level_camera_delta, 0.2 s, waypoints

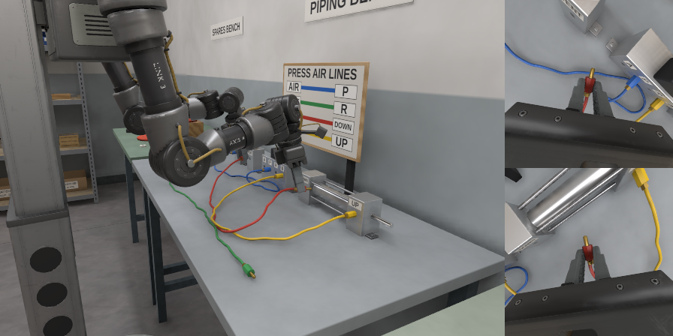R 128 304 883, 25 97 2, 10 0 -99, 15. L -33 306 1216, 17 97 17, 80 -3 -60, 15. Base. Camera 394, 0 28 96, 100 -1 0

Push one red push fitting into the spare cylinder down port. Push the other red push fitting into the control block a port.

R488504549500485500485 L523506483500521502485 B500500500
